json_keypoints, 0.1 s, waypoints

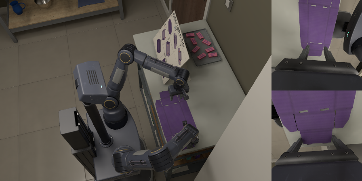R 436 -165 13, 0 0 -100, 100 1 0, 103. L 445 88 163, -7 0 -100, -100 -1 7, 50. Base. Camera 118 -613 1545, 6 51 -86, 97 -23 -6
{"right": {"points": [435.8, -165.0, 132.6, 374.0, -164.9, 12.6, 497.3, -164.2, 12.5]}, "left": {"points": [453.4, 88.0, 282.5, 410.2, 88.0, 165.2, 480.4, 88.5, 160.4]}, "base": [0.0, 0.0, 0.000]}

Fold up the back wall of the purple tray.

{"right": {"points": [414.1, -164.9, 143.9, 378.0, -165.2, 18.2, 481.4, -164.6, 31.7]}, "left": {"points": [468.9, 57.1, 287.5, 425.8, 56.6, 170.1, 496.0, 57.5, 165.4]}, "base": [0.9, -0.1, 0.000]}
